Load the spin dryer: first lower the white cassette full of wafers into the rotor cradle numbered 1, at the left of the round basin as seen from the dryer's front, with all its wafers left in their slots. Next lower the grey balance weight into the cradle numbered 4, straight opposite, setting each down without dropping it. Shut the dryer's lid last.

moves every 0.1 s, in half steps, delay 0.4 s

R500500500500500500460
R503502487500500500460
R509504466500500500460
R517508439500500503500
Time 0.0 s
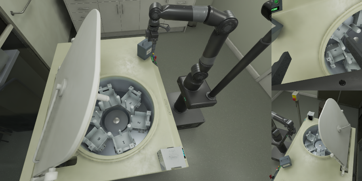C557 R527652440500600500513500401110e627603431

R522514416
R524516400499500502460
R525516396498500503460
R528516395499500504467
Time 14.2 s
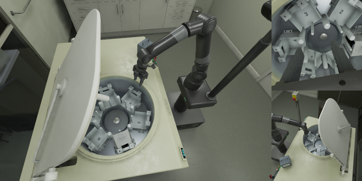C557 R505692394485598490556500417055e602608435

R525486605500496500500
R525488605500494500500
R525488605
R525486605501496498500
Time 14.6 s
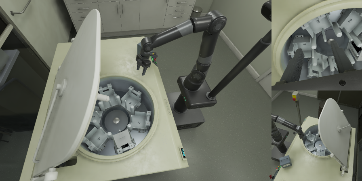C557 R510689417486598489559500419055e614605436

R525486605501494498500
R525488605500494500500
R525488605500496500500
R525488605500496500500
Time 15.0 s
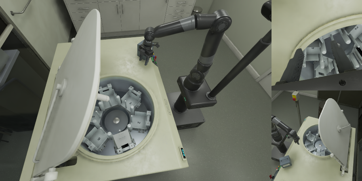C557 R516687439486598489562500421055e620604435

R525488605501494498500
R523486604
R523486604500496500500
R525488605500494500500
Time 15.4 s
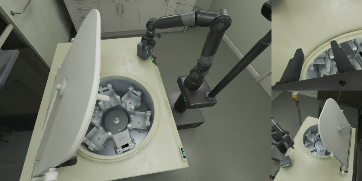C557 R521684459486598488565500424055e622604436

R526490606500494500500e493506542
R526488604502496501500
R524488602502496501500
R522488593500496500500
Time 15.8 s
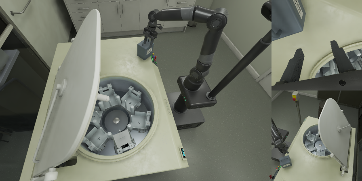C557 R527681484487598487568499426055e621604441

R519490583501496498500
R515492559
R509496537500498500500
R504498518
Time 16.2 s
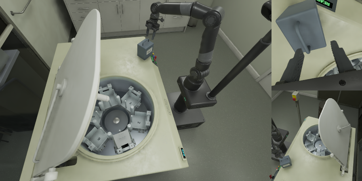C557 R533679506487598487571500429055e618606451

hold
hold
R490512487500500500478
R477526474
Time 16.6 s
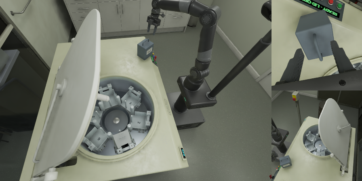C557 R536677518488598487572500431055e616608458

R467540467
R466546466
R470546470
R477542477
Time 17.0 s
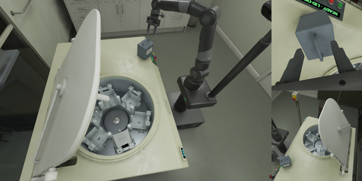C557 R534679516488598487572500431055e616608458

R484536485
R490530490
R496518495
hold
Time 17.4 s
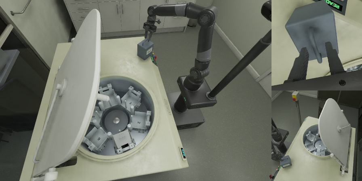C557 R528687510488598487572499431035e613609458

hold
R500498500500500500467
hold
hold
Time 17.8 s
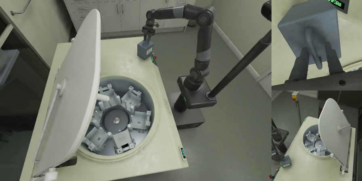C557 R526694508488598487572500431033e612610459

hold
hold
hold
hold
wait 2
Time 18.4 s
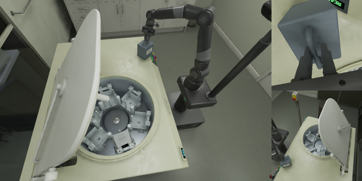C557 R526694508488598487572500431018e612610459

hold
R500478500
R498456496
R483438482502502501500
R468436463500504500500
R450456441500506500500
R436482425500508500500
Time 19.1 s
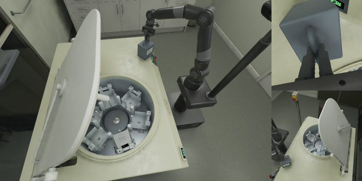C557 R526694508488598487572499431010e612610459

R430494418500510500500e477506497
R431496416500510500500
R431496419499510502500
R431496416499510502500
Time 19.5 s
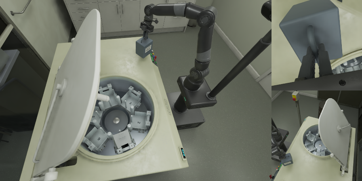C557 R519681501488599488570499428010e611609456

R431496419500510500500
R430496418500508500500
R430496418499508502500
R433498417499510502500
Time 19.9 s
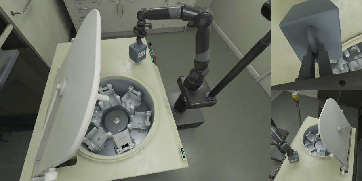C557 R506681485488599489565500424010e605610455

R431498416500510500500
R431496419500510500500
R430496418499510502500
R431496419499510502500
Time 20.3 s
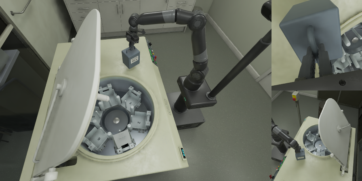C557 R491681468487599490560500420010e595614454

R433496417500508500500
R431496419500508500500
R430498418499510502500
R430498418499510502500
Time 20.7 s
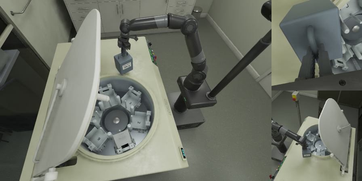C557 R473681448486599491552500415010e582619450

R431496416499510502500
R433500417499510502500
R436516425500508500500
R445536434500506500500
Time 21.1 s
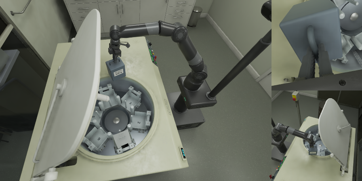C557 R458681430485599492546500411010e567629443

R458558453500504503500
R472568471
R485574483
R491574485
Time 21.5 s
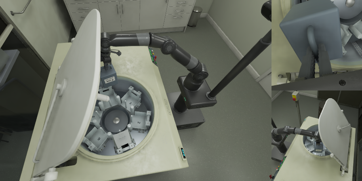C557 R444683413485599493540499408010e550646430

R495558491
R496540495
R498516499
R500502500
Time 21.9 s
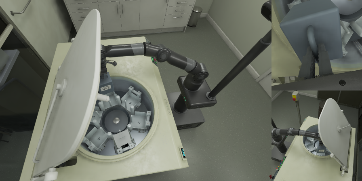C557 R437698405484598493538500408010e544654426

hold
hold
hold
R501506506500502500500
